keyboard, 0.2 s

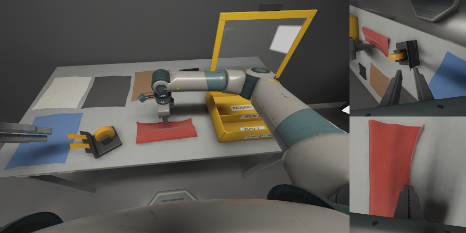R -48 589 387, 0 100 -2, -8 2 100, 2. L -457 427 224, 52 79 34, -66 62 -43, 29. Base. Head -6 54. Camera 1459, 0 81 58, 100 0 0

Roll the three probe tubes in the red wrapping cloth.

R> r10 w2 k2 z2
